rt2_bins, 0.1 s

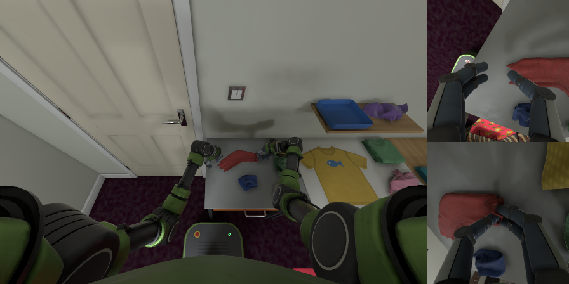R 572 -312 827, 9 33 -94, -22 -91 -34, 0, tips 0 -5 145, 12 7 146, -12 7 146. L 506 -2 871, 0 0 -100, 51 -86 0, 34, tips 0 26 145, 12 -25 146, -12 -25 147. Base. Head 0 55. Camera 106 -2 1668, 57 0 -82, 0 -100 0

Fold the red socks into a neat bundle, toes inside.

0 128 128 128 128 128 128 255 128 128 128 128 128 128 128 128 128 128 118 124 129 128 129 187 128 128 128 128 128 128 128 128 128 128 128 128 128 128
